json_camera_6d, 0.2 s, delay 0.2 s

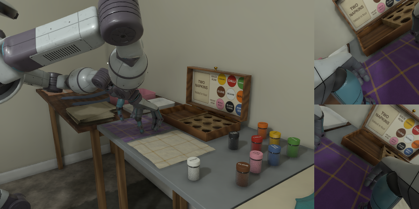R -43 113 1290, 3 96 28, 83 -19 53, 46, tips 21 25 153, 29 91 154, 6 91 154. L -160 65 1461, 4 96 28, -83 19 -53, 46, tips 21 -25 153, 30 -91 155, 6 -91 154. Base. Camera 497, -4 -96 -28
{"right": {"position": [-0.043, 0.113, 1.290], "rotation": [-0.559, -0.217, 0.800, 0.828, -0.185, 0.529], "gripper": 0.046, "thumb": [0.021, 0.025, 0.153], "index": [0.029, 0.091, 0.154], "middle": [0.006, 0.091, 0.154]}, "left": {"position": [-0.160, 0.065, 1.461], "rotation": [0.560, 0.207, -0.803, -0.828, 0.186, -0.529], "gripper": 0.046, "thumb": [0.021, -0.025, 0.153], "index": [0.030, -0.091, 0.155], "middle": [0.006, -0.091, 0.154]}, "base": [0.000, 0.000, 0.000]}

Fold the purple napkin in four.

{"right": {"position": [-0.042, 0.122, 1.293], "rotation": [-0.560, -0.216, 0.800, 0.828, -0.186, 0.529], "gripper": 0.046, "thumb": [0.021, 0.025, 0.153], "index": [0.029, 0.091, 0.154], "middle": [0.006, 0.091, 0.154]}, "left": {"position": [-0.159, 0.074, 1.464], "rotation": [0.559, 0.207, -0.803, -0.828, 0.186, -0.529], "gripper": 0.047, "thumb": [0.022, -0.024, 0.153], "index": [0.030, -0.091, 0.155], "middle": [0.005, -0.092, 0.154]}, "base": [0.000, 0.000, 0.000]}
